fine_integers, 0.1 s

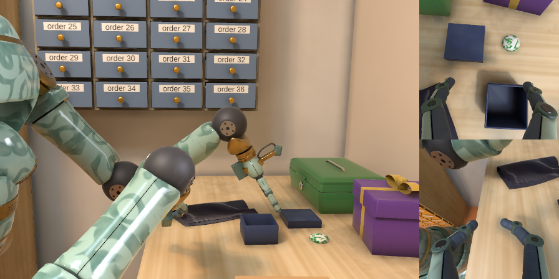R 305 57 72, -11 77 -63, 99 14 0, 26, tips 0 -18 96, 0 18 97. L 511 149 66, 50 0 -87, 1 -100 0, 79, tips 0 45 97, 0 -45 97. Camera 346 -538 299, 6 99 -16, 100 -6 1
30501,5665,7172,-15539,-17929,-7413,2557,0,-1838,9611,0,1809,9676,51136,14901,6593,-30331,-121,-8079,7890,0,4516,9650,0,-4464,9705

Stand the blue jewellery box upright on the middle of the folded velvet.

30518,5647,7167,-15546,-17932,-7406,2564,0,-1890,9597,0,1774,9681,48003,12611,6624,-30352,-128,-8046,7868,0,4539,9649,0,-4494,9712
